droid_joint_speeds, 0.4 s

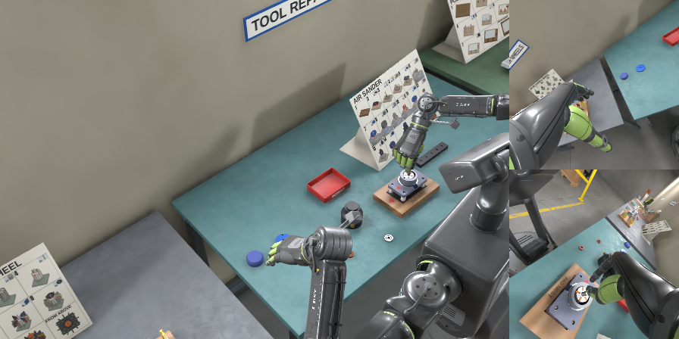R joints 105 76 -115 98 -49 72 97, 385 -333 1004, -1 3 -100, -7 100 3, 1, tips 15 35 124, 16 59 126, 6 43 74, -10 42 65, -21 39 59. L joints 96 88 -39 130 102 -106 44, 290 340 1249, 0 0 -100, -100 0 0, 96, tips 15 12 123, 21 -106 124, 4 -106 125, -13 -107 122, -28 -104 102. Torso joints 471. Base. Camera -199 862 2266, 55 -47 -69, -72 -69 -10

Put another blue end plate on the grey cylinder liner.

[0.07, -0.46, -0.09, 0.09, 0.02, -0.50, 0.53, 0.99, 0.000, 0.000, 0.000, 0.000, 0.000, 0.000, 0.000, 0.000, 0.000, 0.000, -0.002, 0.003, 0.000, 0.000, 0.000, 0.01, -0.01, 0.01, -0.01, 0.00, -0.02, 0.00, 0.00, 0.000, 0.000, 0.000, 0.000, 0.000, 0.000, 0.000, 0.000, 0.000, 0.000, 0.000, 0.000, 0.000, 0.000, 0.000, -0.003, 0.000, 0.000, 0.000]
